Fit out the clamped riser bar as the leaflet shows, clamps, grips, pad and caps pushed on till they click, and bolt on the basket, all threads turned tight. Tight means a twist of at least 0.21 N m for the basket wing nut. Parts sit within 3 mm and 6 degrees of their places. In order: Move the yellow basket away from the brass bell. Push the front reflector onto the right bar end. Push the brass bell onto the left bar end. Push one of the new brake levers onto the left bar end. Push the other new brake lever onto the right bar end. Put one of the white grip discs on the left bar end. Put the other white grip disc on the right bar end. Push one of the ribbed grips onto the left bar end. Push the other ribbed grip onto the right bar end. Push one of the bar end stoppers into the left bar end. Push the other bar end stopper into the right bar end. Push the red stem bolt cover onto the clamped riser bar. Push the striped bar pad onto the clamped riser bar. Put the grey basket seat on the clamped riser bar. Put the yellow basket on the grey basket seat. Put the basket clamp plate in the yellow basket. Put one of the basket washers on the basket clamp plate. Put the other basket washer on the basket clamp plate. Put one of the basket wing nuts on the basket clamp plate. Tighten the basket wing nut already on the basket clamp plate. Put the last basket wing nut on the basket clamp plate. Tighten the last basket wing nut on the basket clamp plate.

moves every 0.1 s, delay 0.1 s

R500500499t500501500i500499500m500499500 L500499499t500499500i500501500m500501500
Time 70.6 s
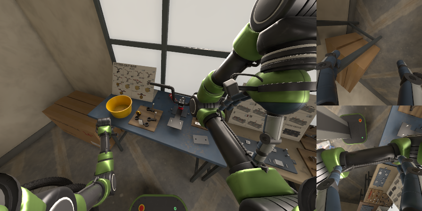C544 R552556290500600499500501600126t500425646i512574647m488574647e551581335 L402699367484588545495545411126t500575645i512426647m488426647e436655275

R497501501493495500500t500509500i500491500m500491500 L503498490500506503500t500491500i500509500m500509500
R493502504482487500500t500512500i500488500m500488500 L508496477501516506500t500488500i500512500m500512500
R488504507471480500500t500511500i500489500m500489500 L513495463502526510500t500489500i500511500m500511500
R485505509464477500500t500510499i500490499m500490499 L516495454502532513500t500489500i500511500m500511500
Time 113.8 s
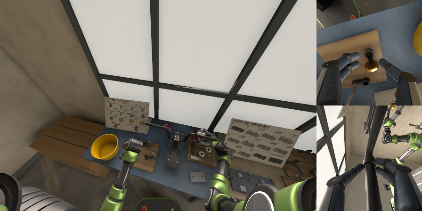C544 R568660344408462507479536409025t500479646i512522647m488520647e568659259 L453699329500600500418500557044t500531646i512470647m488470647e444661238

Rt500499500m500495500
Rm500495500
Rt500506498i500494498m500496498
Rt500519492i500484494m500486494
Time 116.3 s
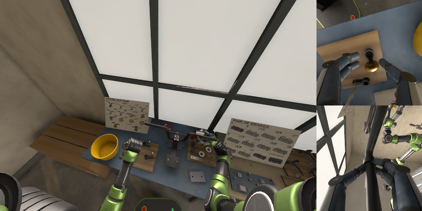C544 R567660344408461507478536409013t500487642i512519646m488515646e566659259 L452699330500600500418500557044t500531646i512470647m488470647e443661238

hold
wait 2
R497500500t500521490i500479492m500479491
R498500499t500507497i500493498m500493497
Rt500499500i500501500m500501500
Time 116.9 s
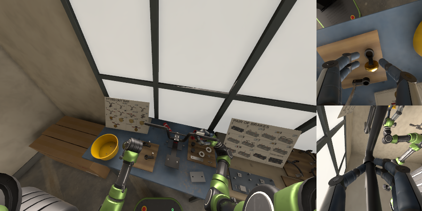C544 R567660344408462507478536409013t500487642i512519646m488515646e567659259 L453699330500600500418500557044t500531646i512470647m488470647e443661238

Rt500498500i500502500m500502500
R498499499t500497500i500503500m500504500
R498499499t500496500i500503500m500504500
Rt500491502i500506500m500510500
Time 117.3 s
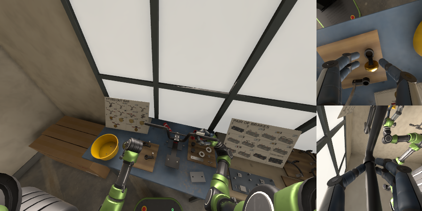C544 R568660344408462507478536409019t500484642i512522646m488518647e567659259 L453699329500600500418500557044t500531646i512470647m488470647e443661238

Rt500488503i500504500m500508500
Rt500487504i500502500
Rt500495502m500502500
Rt500500501
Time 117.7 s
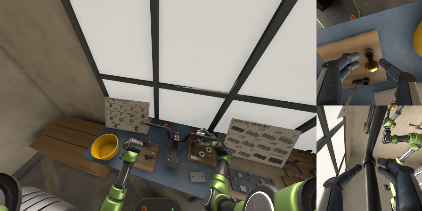C544 R568660344408462507478536409036t500473645i512526646m488526647e568659259 L453699329500600500418500557044t500531646i512470647m488470647e444661238

hold
R497499499503501499500
R492498500509503497500
R490498500512504497500
R492498500
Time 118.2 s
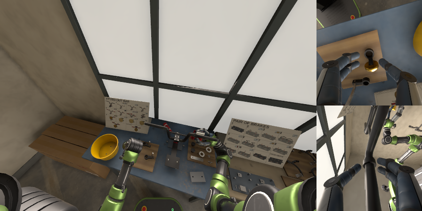C544 R567660344407463507478540411037t500472646i512526646m488526647e567659259 L453699329500600500418500557044t500531646i512470647m488470647e444661238

hold
hold
hold
hold
Rt500505500i500496500m500495500
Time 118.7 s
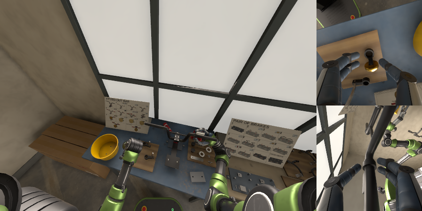C544 R565660345407464506476546414037t500472646i512526646m488526647e567659259 L453699329500600500418500557044t500531646i512470647m488470647e444661238

Rt500506500i500495500
Rt500506500m500495500
Rt500506500i500495500m500495500
Rt500501500i500495500m500495500
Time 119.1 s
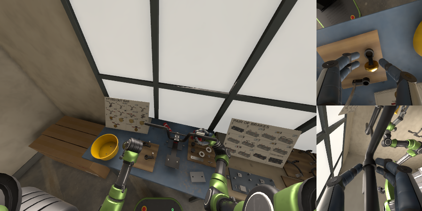C544 R565660345407464506476546414027t500477646i512522646m488521647e567659259 L453699329500600500418500557044t500531646i512470647m488470647e444661238

Ri500501500m500495500
Rt500509497i500495498m500495498
Rt500524490i500485494m500485494
Rt500534482i500476490m500477489
Rt500529486i500479492m500480491
Rt500530484i500477491m500477490
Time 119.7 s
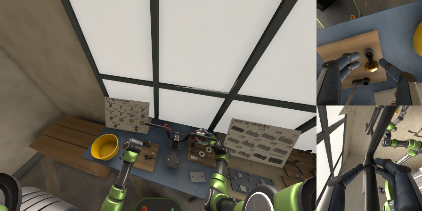C544 R565659345407464506476546414022t500480645i512520646m488518646e567659259 L453699329500600500418500557044t500531646i512470647m488470647e444661238

Rt500533482i500474489m500474488
Rt500534480i500473488m500473487
Rt500534481
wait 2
R501500498495500501500
R502500498491500502500
R504500497490500503500
hold
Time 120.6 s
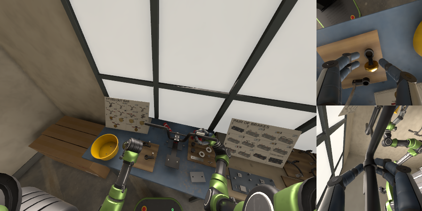C544 R565659345407464507476543413021t500481645i512520646m488518646e567659258 L453699329500600500418500557044t500531646i512470647m488470647e444661238

hold
R504499498
hold
hold
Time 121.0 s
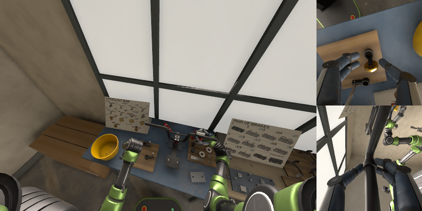C544 R566659344408463509476538411021t500481645i512520646m488518646e566659257 L453699329500600500418500557044t500531646i512470647m488470647e444661237

R507499497
R509499496
R511499496
R513499495
R514499495
R513500495
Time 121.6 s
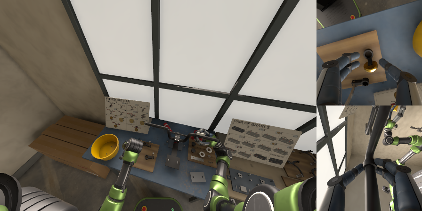C544 R567659344408463509476538411021t500481644i512520646m488518646e567659256 L453699329500600500418500557044t500531646i512470647m488470647e445661237

hold
hold
hold
R499499499
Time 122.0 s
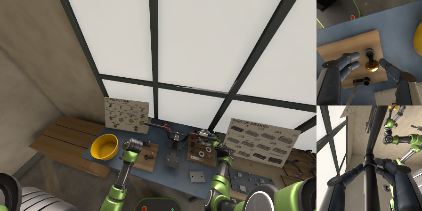C544 R569659344408462510475537410021t500481644i512520646m488518646e567659257 L453699329500600500418500557044t500531646i512470647m488470647e443661238

hold
hold
R494499500497500500500
R489499501495500501500
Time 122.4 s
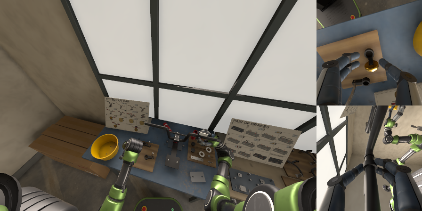C544 R569659344408462510475537410021t500481644i512520646m488518646e567659257 L453699329500600500418500557044t500531646i512470647m488470647e444661238

R484499502494500501500
R483499503495500501500
R482499503497500501500
R484499503
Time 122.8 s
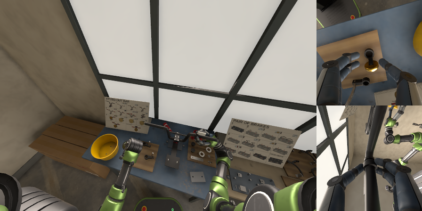C544 R566659344408462511475532408021t500481644i512520646m488518646e565659255 L453699329500600500418500557044t500531646i512470647m488470647e444661238

R486500502
hold
hold
hold
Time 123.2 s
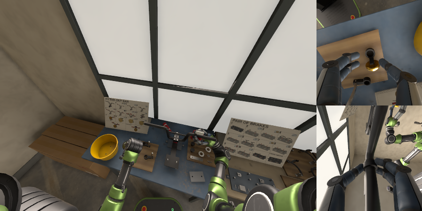C544 R563660346409461512475531408021t500482644i512520645m488519646e563660255 L452699330500600500418500557044t500531646i512470647m488470647e442661238

R493499500
R497499499
R501499498
R504499497
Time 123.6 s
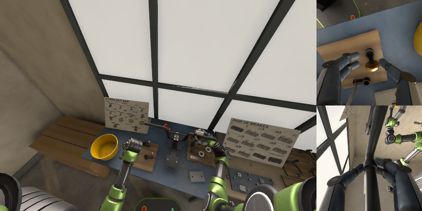C544 R563659345409461512475531408021t500482644i512520645m488519646e563660255 L452699330500600500418500557044t500531646i512470647m488470647e442661238

R504499497
hold
hold
hold
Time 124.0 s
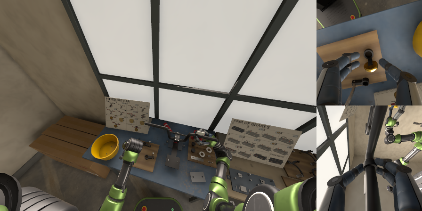C544 R566659345408462512475531408021t500481644i512520645m488519646e565660255 L453699329500600500418500557044t500531646i512470647m488470647e444661238

Rt500526487i500479492m500479491
Rt500509497i500493498m500493498
Rt500499500i500501500m500501500
Rt500498500i500502500m500502500
Rt500498500i500503500m500503500
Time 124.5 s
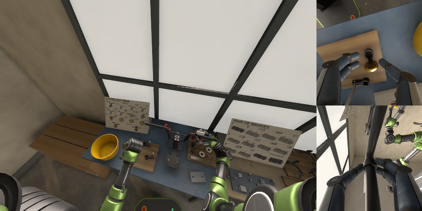C544 R566659344408462512475531408024t500480645i512521646m488520647e565660255 L453699329500600500418500557044t500531646i512470647m488470647e444661237

Rt500497500i500504500m500504500
Rt500493500i500507500m500507500
Rt500492500i500505500
Rt500495501m500505500
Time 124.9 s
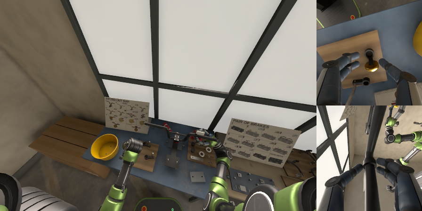C544 R566659344409461512475531408033t500476645i512526646m488524647e565660255 L453699329500600500418500557044t500531646i512470647m488470647e443661238

Ri500501501
hold
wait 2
R507508499 L500514501500499500500
R515516500 L500528502
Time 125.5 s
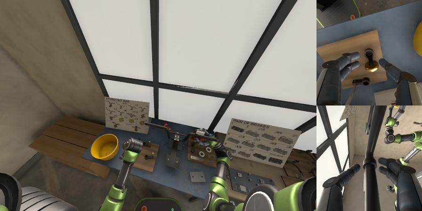C544 R566659344409461512475531408042t500470646i512529647m488529647e565660255 L453699329500600500418500557044t500531646i512470647m488470647e444661238

R522523501 L500537502
R524524502t500499500 L500535501
R518518501 L500525500
hold
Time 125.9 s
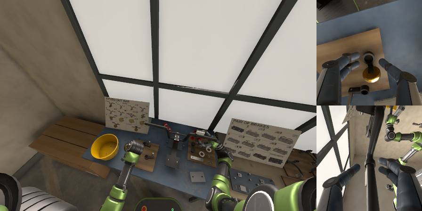C544 R572666345409461512475530408042t500470646i512529647m488529647e569658259 L453709330500600500417500556044t500531646i512470647m488470647e443661238

hold
hold
hold
hold
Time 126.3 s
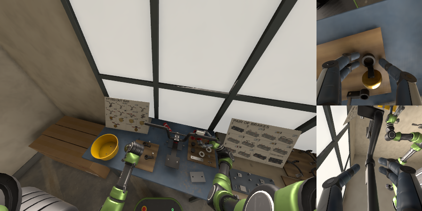C544 R574668345409461512475531408042t500470646i512529647m488529647e571658262 L453711330500600500417500556044t500531646i512470647m488470647e443661237

Lt500495500i500506500m500505500
hold
Lt500495500m500505500
Lt500495500i500506500m500505500
Lt500495500i500506500m500505500
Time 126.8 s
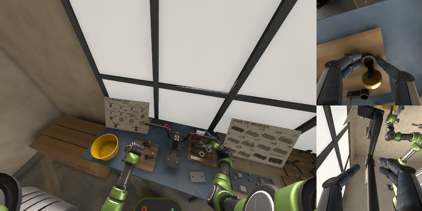C544 R574668345409461512475531408042t500470646i512529647m488529647e571657262 L453711330500600500417500556035t500527646i512475647m488475647e443661237

Lt500495500i500506500m500505500
Lt500495500i500506500m500505500
Lt500499500i500501500m500505500
Lt500496499i500503499m500502499
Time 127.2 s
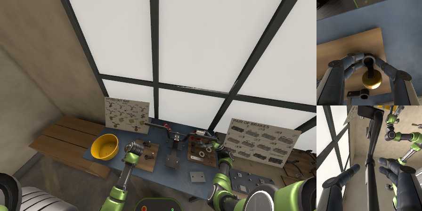C544 R574668345409461512475531408042t500470646i512529647m488529647e571657262 L453711330500600500417500556025t500522646i512480647m488480647e443661237

Lt500490496i500508497m500506497
Lt500484494i500512496m500511496
Lt500483493i500513495m500512496
hold
Li500513495m500512496
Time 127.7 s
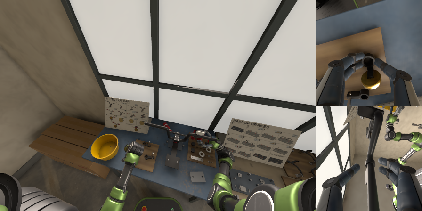C544 R574668345409461512475531408042t500470646i512529647m488529647e571657262 L453711330500600500417500556022t500520645i512481647m488480646e443661237

Lt500486495
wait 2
R493507493507504490500t500502500i500499500m500499500 L500487500501498498500
R485514488514509479500t500511497i500492498m500492498 L500477502501494496500
R479520482521512470500t500504500i500496500m500497500 L501474506504484490500
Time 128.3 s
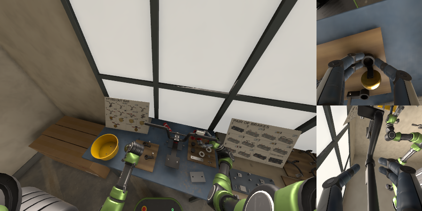C544 R574668345408463512475532409042t500470646i512529647m488529647e571658261 L453711330500600500417500556022t500520645i512481646m488480646e443661237

R475523480525513465500t500509498i500492499m500493499 L501480510507474484500
R474523480527512463500t500519493i500484495m500485496 L501487513508465479500
R474522482528511462500t500504499i500497499m500497499 L502491514509461476500
R474520483529508462500t500493502i500504501m500503501 L502492515508459475500
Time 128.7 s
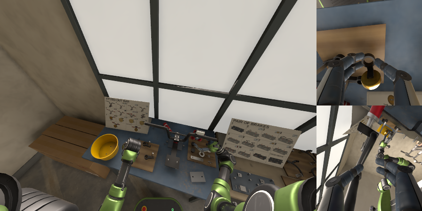C544 R567675340402491519479560422021t500482643i512520645m488520645e566660254 L454704333513599507408509538022t500520645i512481646m488480646e444661239

R474518484530506463500i500509503m500508503 L502492516507459474500
R475515485530503463500 L502492516505459474500
R475513487530502463500t500497501 L502492516504459474500
R476511489531500463500 L502492516503458474500
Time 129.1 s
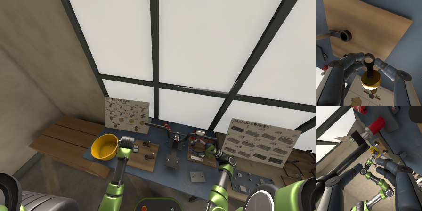C544 R559682335407522529503584446030t500476645i512523646m488523646e558661246 L455702338532591525406533498022t500520645i512481646m488480646e445661240

R477509490531498463500 L502492516501458474500
R477508491531495463500 L502491515499458473500
R478506492531493464500 L502490516498459473500
R478505493531492464500 L502490516496459473500
